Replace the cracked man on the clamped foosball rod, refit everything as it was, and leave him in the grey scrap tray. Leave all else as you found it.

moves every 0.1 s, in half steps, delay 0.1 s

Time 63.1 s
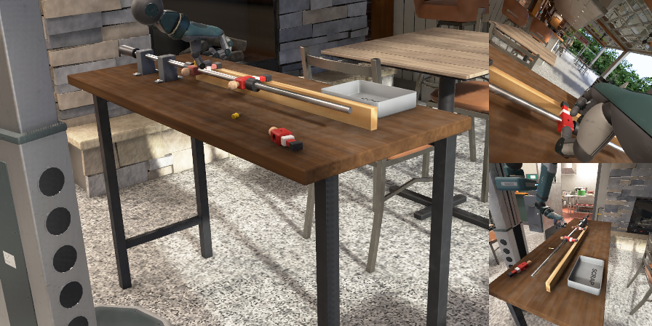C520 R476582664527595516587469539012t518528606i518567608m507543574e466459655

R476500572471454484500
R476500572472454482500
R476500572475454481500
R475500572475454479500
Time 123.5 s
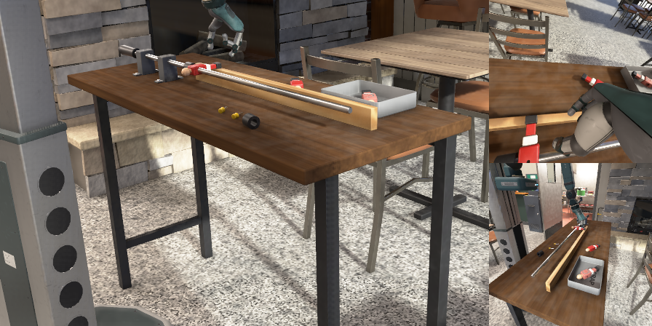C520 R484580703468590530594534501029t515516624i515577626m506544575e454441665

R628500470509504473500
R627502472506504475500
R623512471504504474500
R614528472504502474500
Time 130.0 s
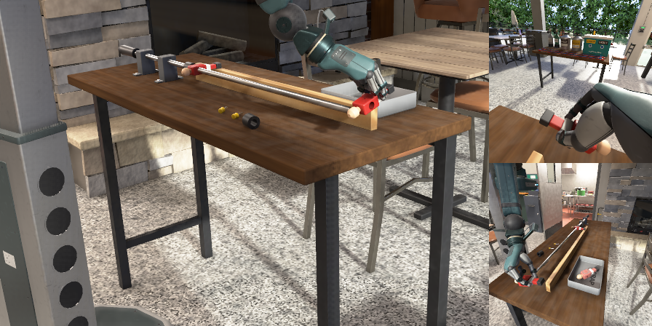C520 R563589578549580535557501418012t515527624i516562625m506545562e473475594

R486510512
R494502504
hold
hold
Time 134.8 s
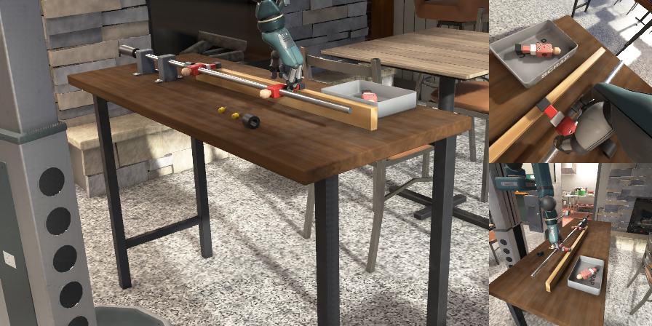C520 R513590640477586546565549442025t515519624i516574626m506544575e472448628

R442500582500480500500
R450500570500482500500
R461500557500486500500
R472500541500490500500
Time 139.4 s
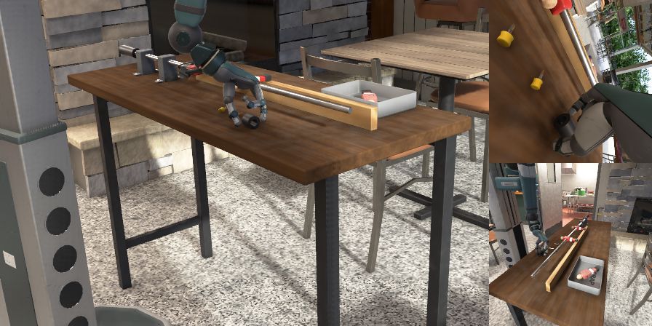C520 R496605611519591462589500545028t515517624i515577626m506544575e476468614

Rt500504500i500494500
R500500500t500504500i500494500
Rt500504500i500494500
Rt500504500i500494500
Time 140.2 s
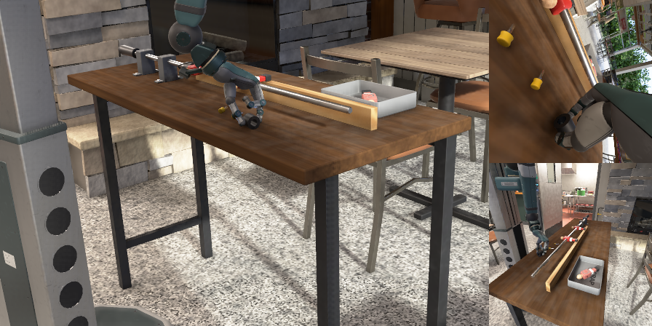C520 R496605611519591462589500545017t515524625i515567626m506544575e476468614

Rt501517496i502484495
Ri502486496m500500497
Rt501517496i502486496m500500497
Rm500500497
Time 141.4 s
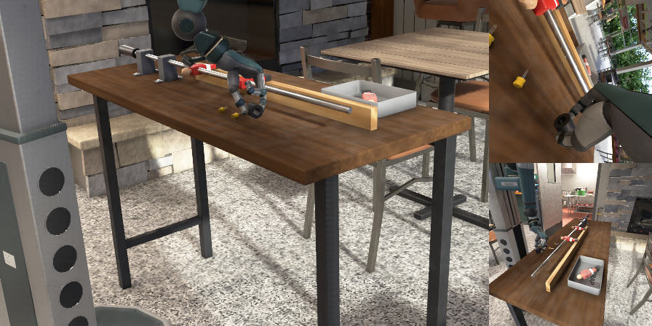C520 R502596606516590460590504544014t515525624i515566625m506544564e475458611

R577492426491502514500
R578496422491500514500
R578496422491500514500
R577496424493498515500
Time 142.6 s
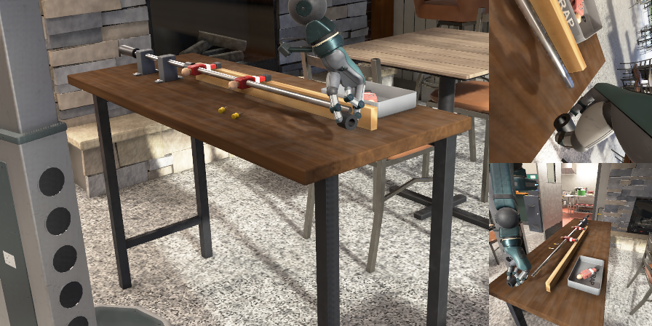C520 R550594568494585448580535549014t515525624i515566625m506544563e473474595

R543498548498490499500
R515498545501492498500
R495500536
R491500522
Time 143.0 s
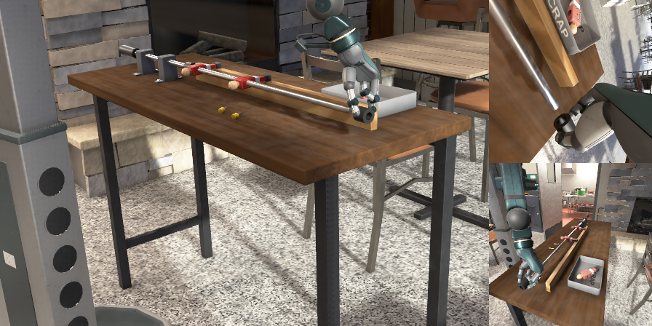C520 R555594576498585447577535554014t515525624i515566625m506544563e475476599

R495500509
R499500502500498500500
hold
hold
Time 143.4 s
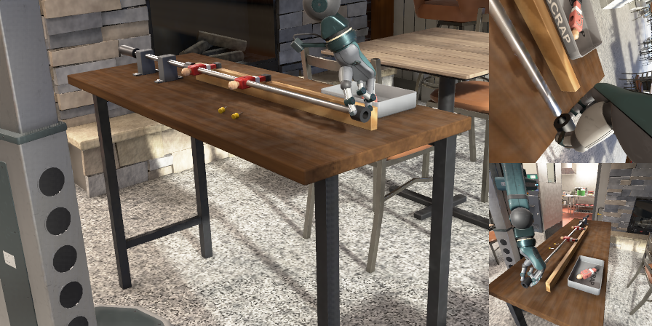C520 R554594577498585447576535554014t515525624i515566625m506544563e475475600

R496498507
R492498512
R489498515
R489500515
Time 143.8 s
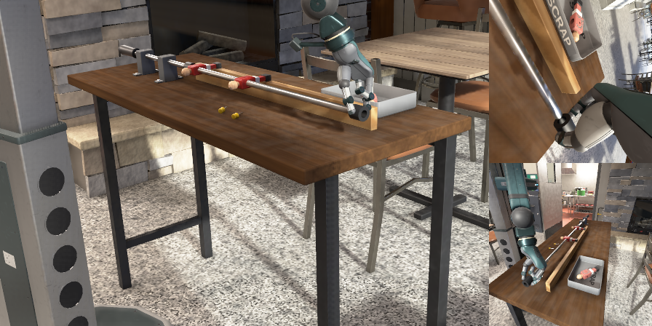C520 R553594579498585448576535554014t515525624i515566625m506544563e475473601

R491498514
R492498510500500500500t500516496m500501500
R494500506500500500500
hold
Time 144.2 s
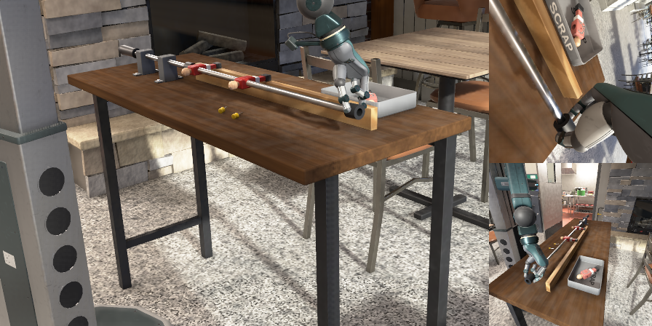C520 R551594582499585448576535555015t515526624i515566625m506545563e475472602

hold
hold
R484500522501502498500
R466502546504502495500
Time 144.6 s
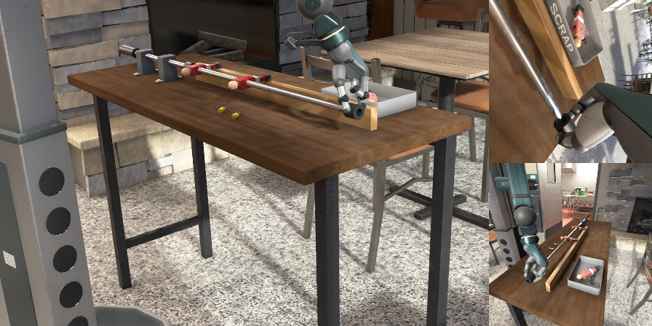C520 R550594583499586448576534555015t514525624i515566625m506545563e475470602

R451500566504502493500
R445500579505500491500
R441500584507500492500
R439500585508500490500
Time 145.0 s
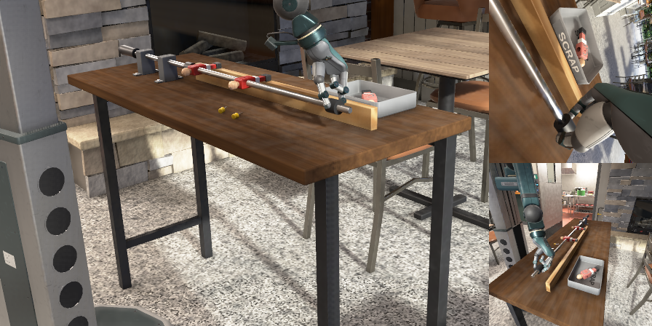C520 R539594598504587452579527555015t514525624i515566625m506545563e475461609

R439500585508500488500
R439500585510500489500
R437500585511500487500
R437500585514500483500
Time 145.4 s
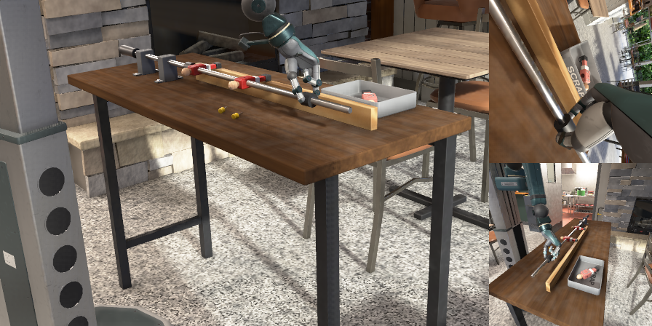C520 R527594615512590458581516557015t514525624i515566625m506545563e475456618

R437500585515500480500
R437500585518500476500
R435502584523500469500t503516496
R435502582525500468500
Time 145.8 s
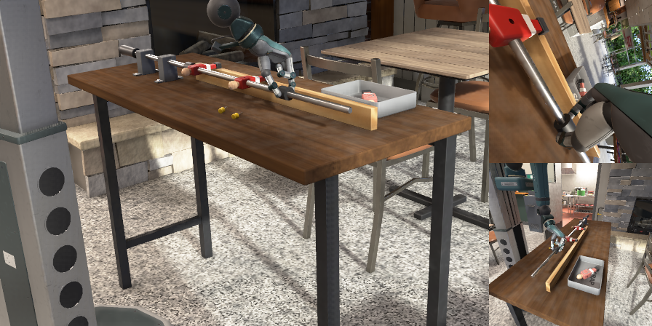C520 R514594633528591469582495557015t514525624i515566625m506545563e474458629

R439500579526498479500
R444500574521496494500
R457500562516496503500
R467500548513498506500
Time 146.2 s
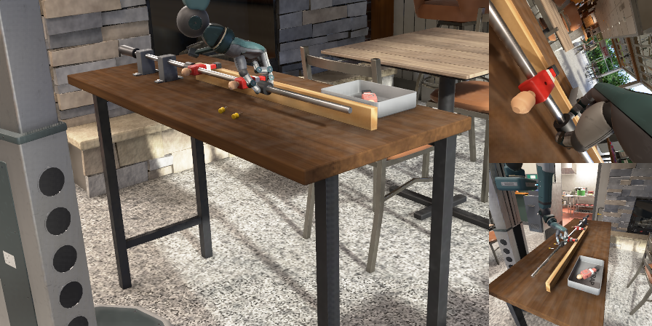C520 R503594648535592483580480557015t515525624i515566625m506545563e473462640

R475500538509498505500
R479502531507498504500t501512497i502489497
R487502521t500504499i500496499
Rt500499500i500501500
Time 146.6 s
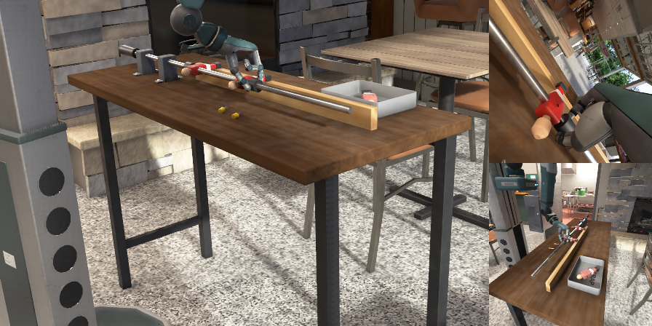C520 R499594654533594488580479556015t515525624i515566626m506545563e471462644

Rt500497500i500503500
Rt500495500i500505500
Rt501489500i501513500m500498503
R500500500500500500500t500491500i500510500m500500506
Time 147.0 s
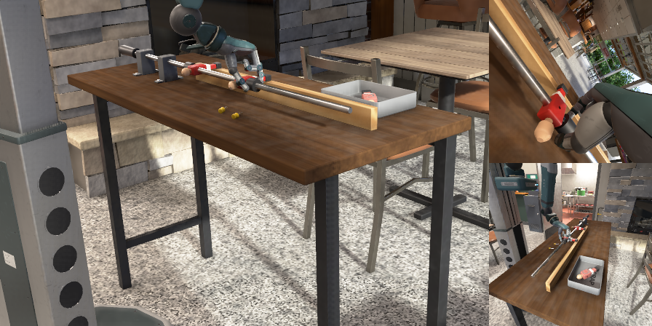C520 R499594655533594489580479557024t515519624i515572626m506544563e471462645

Rt500496500m500500506
Ri500501500m500500506
Rm500500505
R497496501m500499505
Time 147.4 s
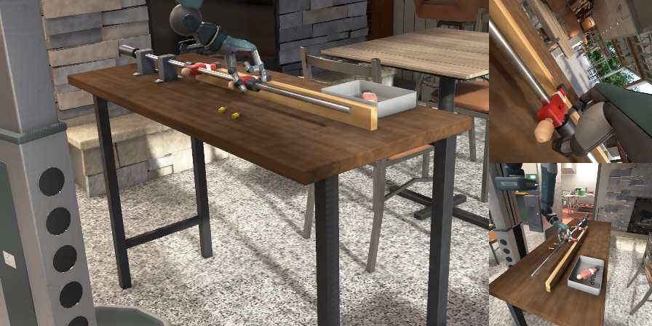C520 R499594655533594489580479557031t515515624i515579626m506544571e471462645

R492478504m500500503
R486460504500498500500
R484454505
R485460506500498500500
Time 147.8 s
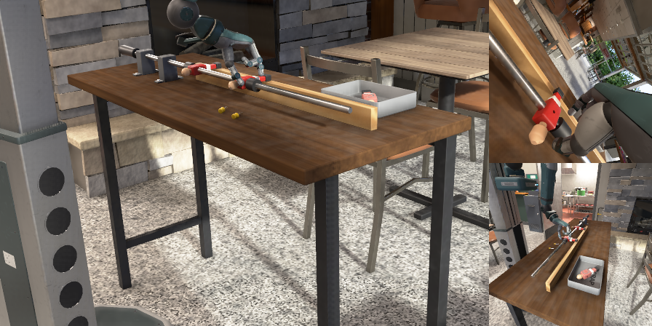C520 R496587655533594489579479557031t515515624i515579626m506544574e470455645

R492478504
hold
hold
hold
Rt500497500i500504500
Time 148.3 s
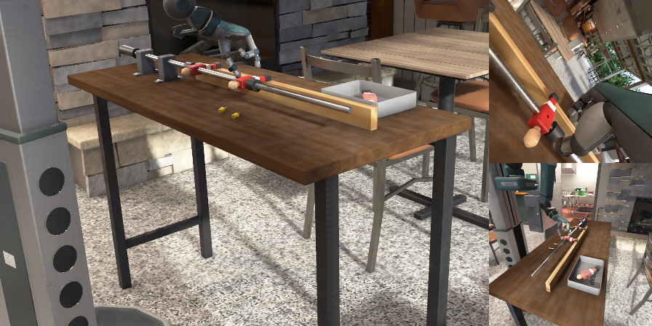C520 R495585656533594489579479558031t515515624i515579626m506544574e469453646

Rt500489501i500513501
Rt500480500i500521499
Rt500477499i500522498
Rt500482497
Rt500490498
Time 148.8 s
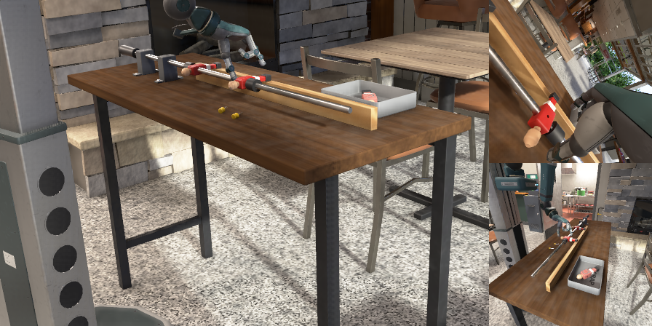C520 R495585656533594489579479558064t515494624i515602625m506544574e469453646

hold
hold
hold
R496498494508508502500t500506502i500491502
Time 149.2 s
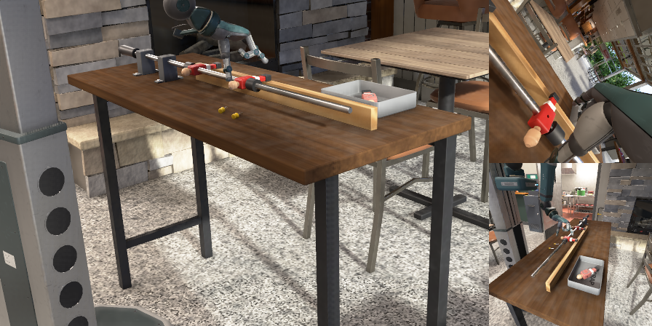C520 R495585656533594489579479558072t515487623i515605624m506544574e469453646

R489496490517518506500t500512501i500483499
R484496484527526509500t500511501i500485497
R482496484533532509500t500511499i500488491
R479498481535534509500t500509495i501488484
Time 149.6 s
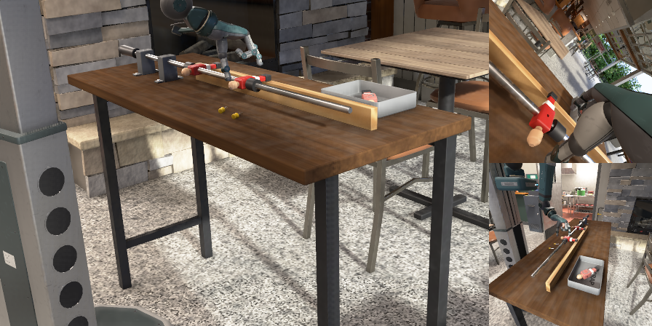C520 R493584654528596498587476543052t515499624i515588623m506544574e470453643

R480498479537536508500t500511489i501489487
R480498479537536508500t501512484i501490492
R478498478537536508500t501511487i501491498
R478498478537536508500t501511492i501494499
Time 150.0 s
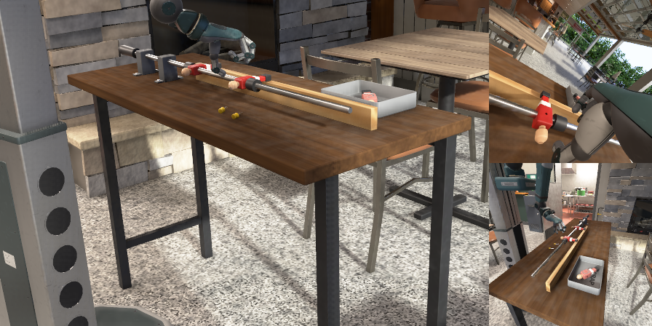C520 R488583651524595518596474512030t516513612i516574608m506544574e472456640

R475500479537536508500t501510497i501496500
R477500480537534508500t500500499i501497499
R475502479538534506500t500500499i501495498m500500498
R475504479540536507500t500501500i499500500m500500501
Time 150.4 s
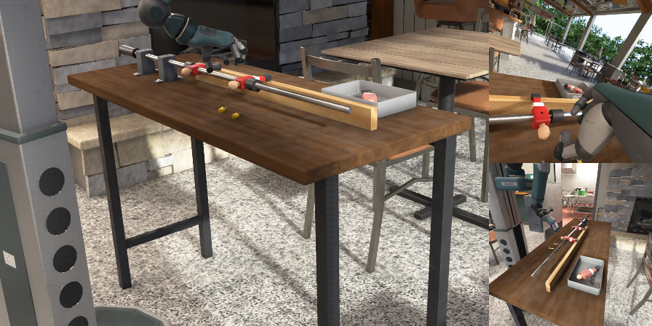C520 R483583647525589537596480481019t517521607i518568608m506544574e473461637

R476516477540536507500t500503500i499501501m500500501
R475544479536532505500t500502500m500500501
R476574482532528504500t500503499i500497499m500500499
R480586485522520503500i500501500m500500499
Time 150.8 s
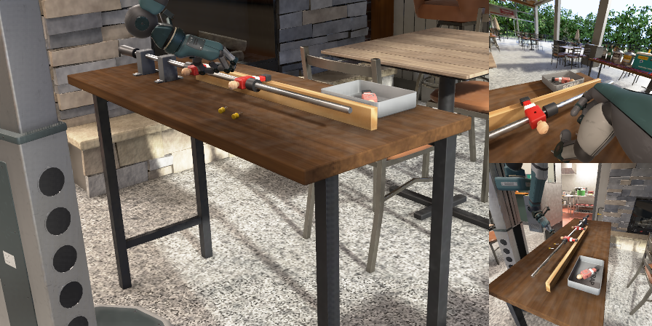C520 R478589644533578553589493455017t517523607i517568608m506544574e475476634

R485584487514514502500i500501500m500500501
R490566491508508501500m500500501
R494548494506506500500i500499500
R497526497t500502500i500497499m500500499
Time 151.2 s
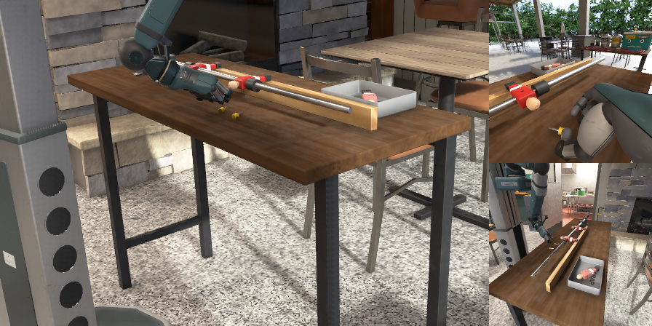C520 R476604642537573558585499447015t517526606i517568608m506543575e474492632

Rt501500501i500499500
Rt501503500i501497499m500500499
Rt501500500i500500501m500500501
Rt500501500m500500501
Ri500501500
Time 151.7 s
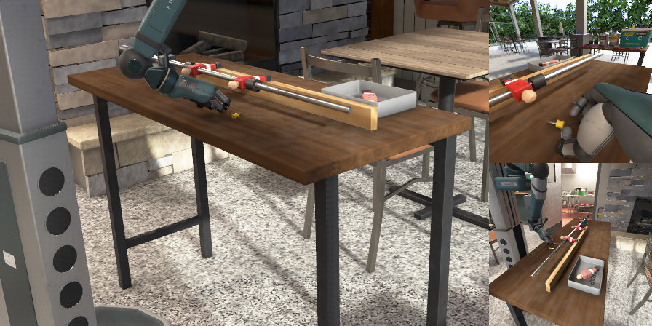C520 R476606641538572558584500446012t517528606i518567608m506543574e473494632

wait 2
R508504507495496503500
R516510516492490506500
R517514518492490506500
R510514514
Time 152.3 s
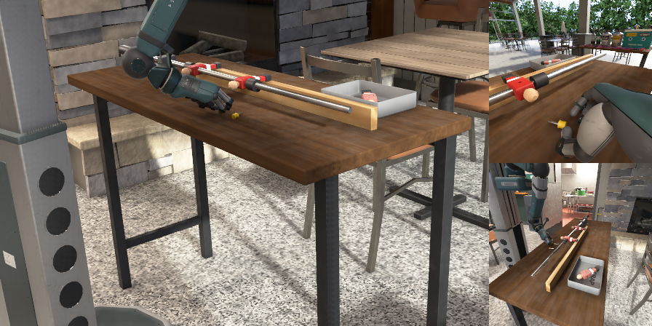C520 R478608643534575557586500449012t517528606i518567607m506543574e473492634

R506516508497496501500
R504516506
R503510505
hold
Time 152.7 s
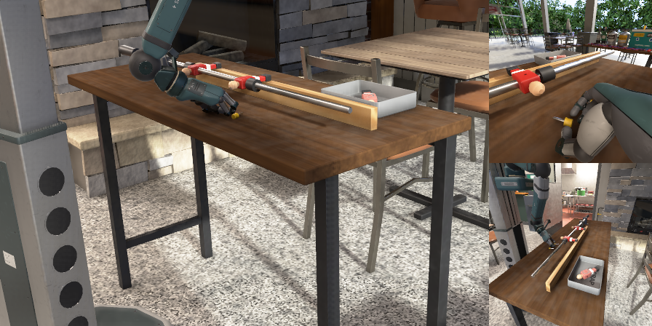C520 R479611645531576556588500452012t518528606i518567607m506543575e473493635

hold
Rt500504501i500496501
hold
Ri500495500
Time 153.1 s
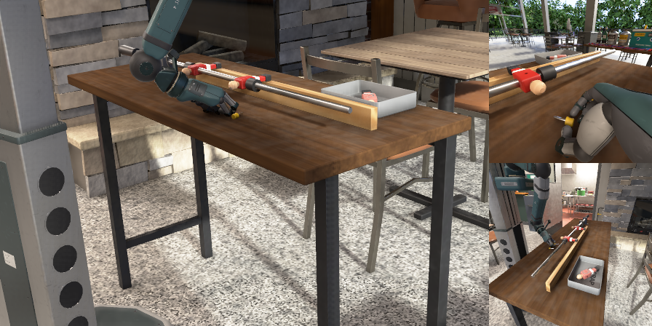C520 R479611645531576557588500452008t518530606i518564608m506543574e473493635

Rt499503500i500495500
Ri500495500
Ri500495500
Rt500502500i501495500
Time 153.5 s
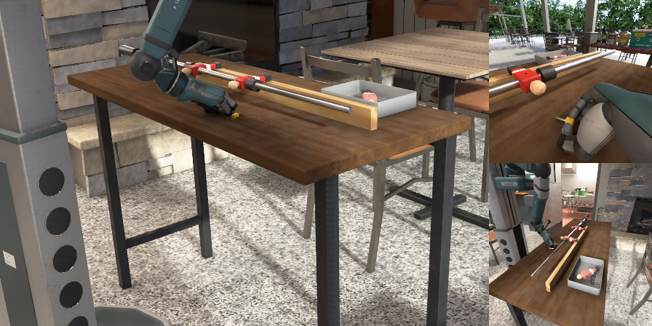C520 R479611645531576557588500452003t518533607i518559608m506543574e473493635

Rt500503500i501495500
Rt499500499i500499499m500500499
Rt499502498i500498498m500500497
Rt500505497i501496497
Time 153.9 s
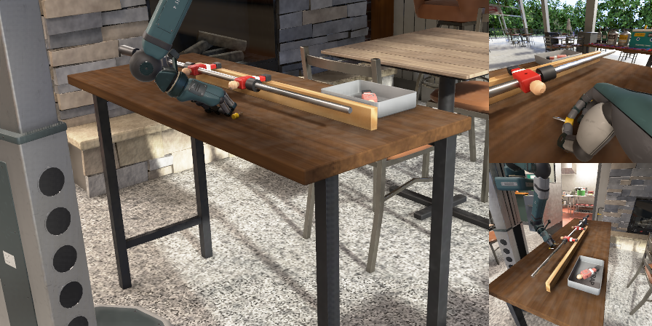C520 R479611645531576557588500452002t518533606i518557608m506543573e473493635

Rm500500497
Rt500506498i501494498m500500497
Rt500504498i500495498m500500497
Rm500500497
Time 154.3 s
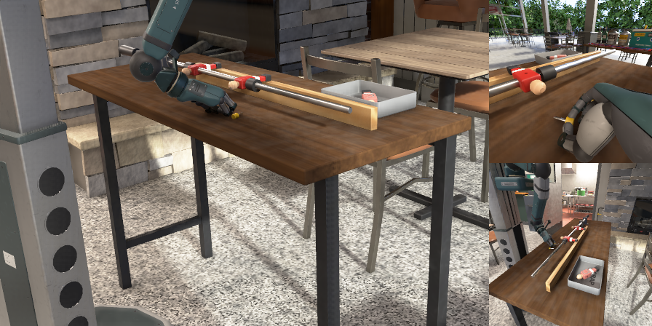C520 R479611645531576557588500452001t518534606i519557608m506544570e473493635

Rm500500497
Rt500505498i501495498m500500497
R500496500m500500497
R499474504494494498500i501494497m500500497
R499446510489486496500i501495498
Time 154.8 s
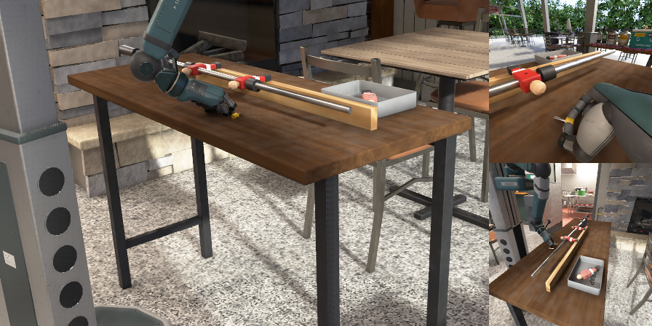C520 R479610645531577556588500452001t518534606i519557608m506544565e473491635

R497416516481480494500t500503499i500496499m500501498
R498398520478476491500i500497499m500501500
R495396528472468489500i501496498
R492406537470464488500t501504498
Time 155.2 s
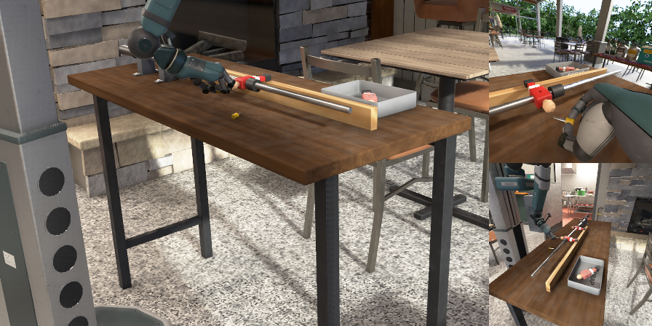C520 R478593648527583549594489467002t518534606i518557608m506544564e474472639

R489434547469460486500t501505498
R487464553469458486500t501506497i501495497m500500499
R486486556468456483500i501494497
R485494558470456484500t500504498i500496498
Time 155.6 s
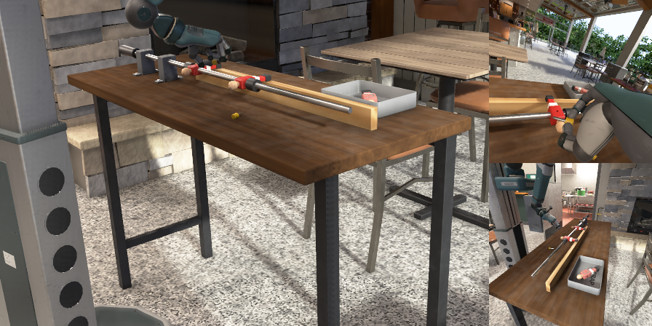C520 R476581657523590536597476499002t518534606i519557608m506545564e470461648

R485498558470456482500t500503499i500497499m500500501
R485498558470456482500m500500502
R483498558471456480500
R483498558471458478500i501497498m500500502
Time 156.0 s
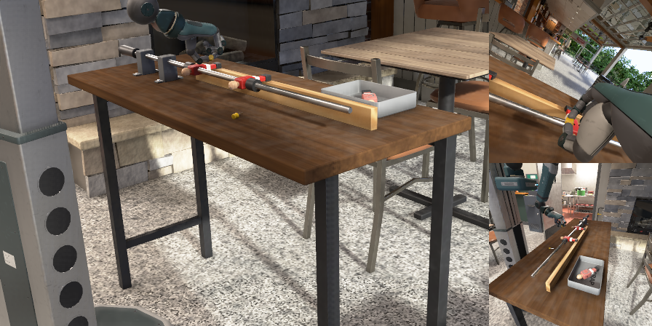C520 R473581668526594523588467535002t518534607i518557608m506545564e464459659

R483500558472458476500
R481500557472458476500
R481500557474458477500
R481498557475458475500
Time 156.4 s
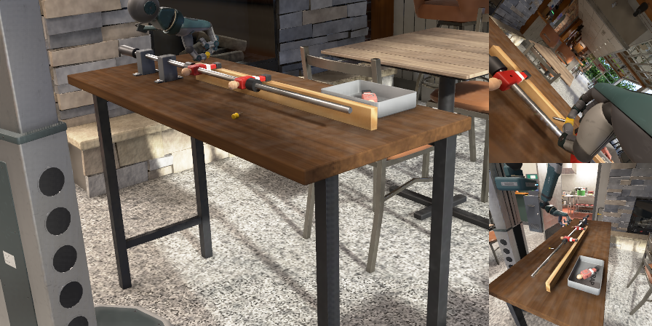C520 R470581679536592513566465566002t518534607i519557608m506545566e458458669

R481500557475460473500
R480500556475460473500
R480500556474460470500
R480500556474460469500
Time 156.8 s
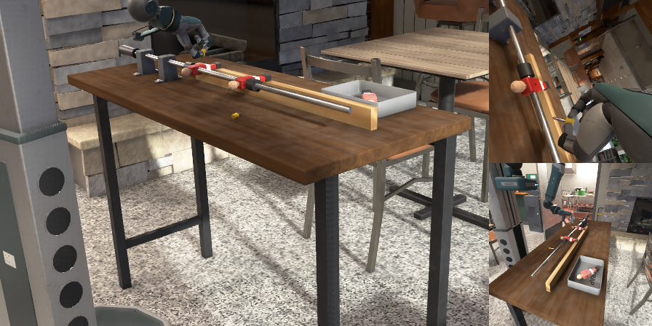C520 R467580690550586509537469588002t518534607i519557608m506545566e451458677

R480502556476460469500
R480502556477462467500
R480502556479462468500
R480502555479464468500
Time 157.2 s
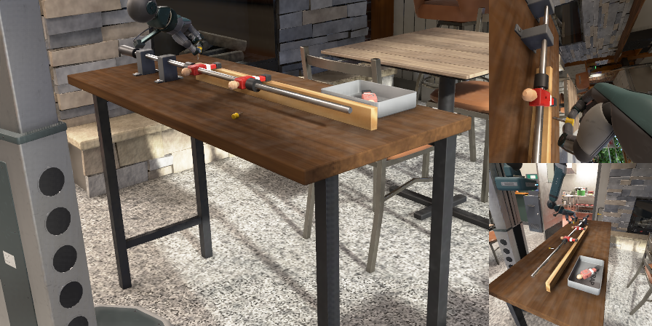C520 R464580702567574512504481598002t518534607i519557608m506545566e443458684

R483502547482470471500
R486504537487476477500
R491516522492486485500
R494526511496492492500
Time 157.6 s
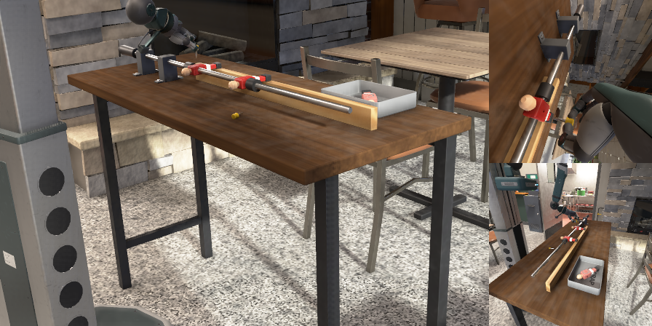C520 R461581711577561518482494598002t518534607i519557608m506545566e439461688

R499520504
hold
hold
R498500499
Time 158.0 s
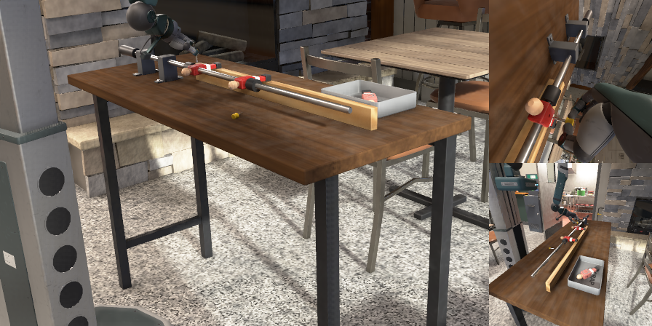C520 R461584712578560519480495598002t518534607i519557608m506545566e438463688

hold
hold
R500504500
R500510500
R500512500
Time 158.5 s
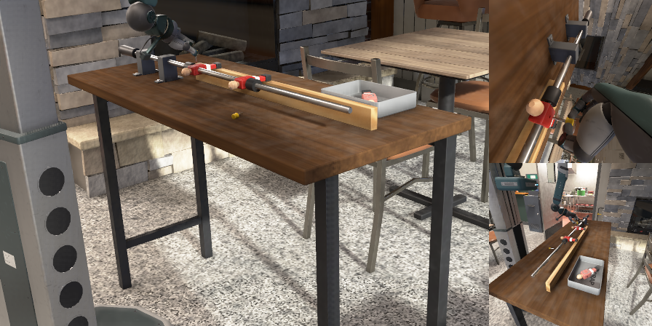C520 R461585712577560519480495598002t518534607i519557608m506545566e438464688

R500510500
R500506500
hold
hold
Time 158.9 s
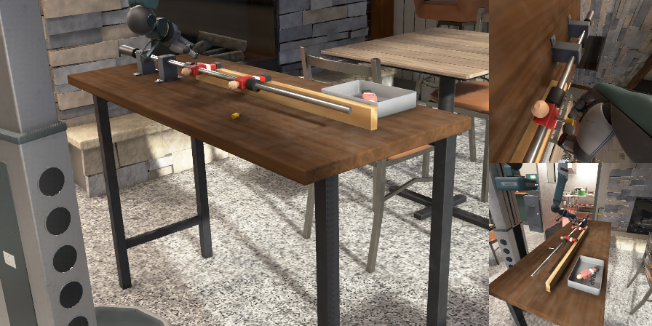C520 R461586712577560519480495598002t518534607i519557608m506545566e438466688

hold
R500506500t502505498i501496498
R501512498t502506497i501495497m500500499
R501516498t502507497i501494497m500500498
R503516499i500493497
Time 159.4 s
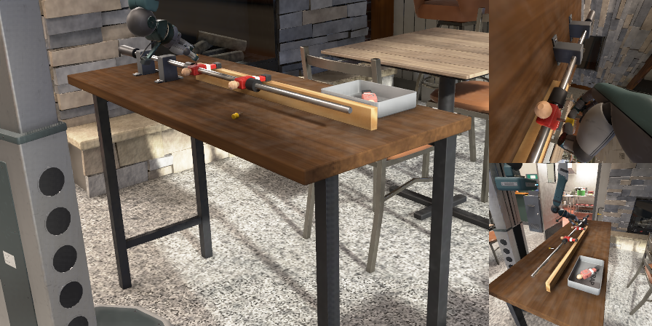C520 R461588712578560519480495598001t518534606i519557608m506545565e439468689

R503512499t502508496i501492496m500500498
Rt502509496i501491496
Rt502511495i502490495
Rt502512494i502489494
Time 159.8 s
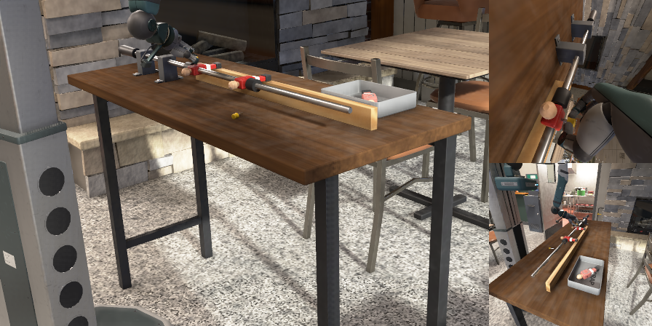C520 R461589711578560519480495598001t518535606i519556608m506545563e439469688

Rt502514493i503488493
Rt502512493
R500500500t501508496i502493496
Rt500503499i500497499
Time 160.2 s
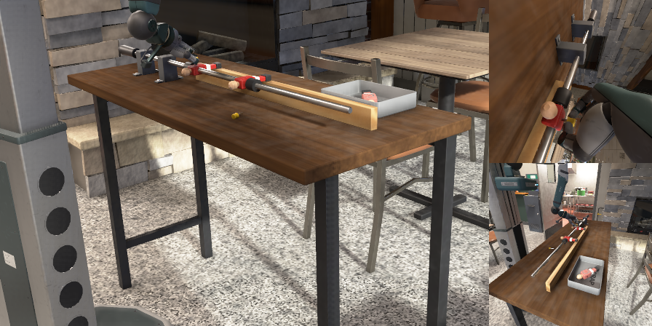C520 R461590711578560519480495598001t519535606i518556608m506545563e439469688

Rt500499500i500501500
Rt500497500i499503500
Rt500495500i499505500
Rt499493501i499508499m500499505
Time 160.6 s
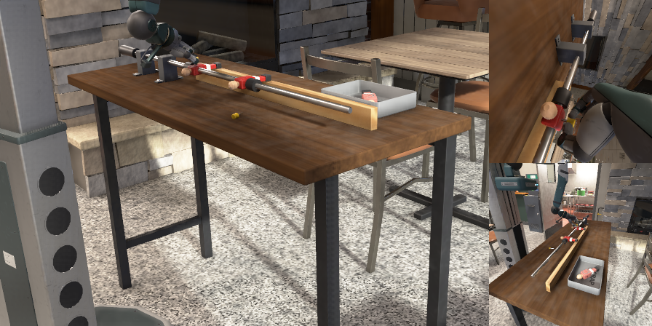C520 R461590711578560519480495598005t519532606i518559608m506545563e439469689

Rt499496500i499506499m500500506
Rt499500500m500500506
R500496500i500501500m500500506
R500480500501502503500i500499500m500499505
